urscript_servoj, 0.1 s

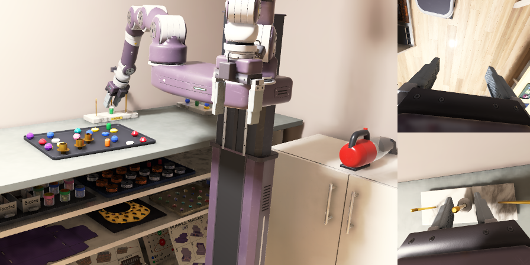R joints 109 78 2 69 83 12 78, -97 -771 73, 3 -53 -85, -100 -5 0, 43. L joints 34 11 15 118 0 36 -34, 323 364 309, 0 0 -100, 0 100 0, 94. Torso joints 872. Base. Camera 1077 1025 534, -67 -69 -26, -72 69 5
servoj([1.9080, 1.3571, 0.0268, 1.2032, 1.4565, 0.2033, 1.3527]) # right
rq_move(139) # right
servoj([0.5891, 0.1900, 0.2542, 2.0642, 0.0006, 0.6347, -0.5897]) # left
rq_move(0) # left
set_torso([0.872])
set_base([0.000, 0.000, 0.0000])

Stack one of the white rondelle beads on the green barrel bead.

rq_move(140) # right
set_base([0.000, 0.000, 0.0006])
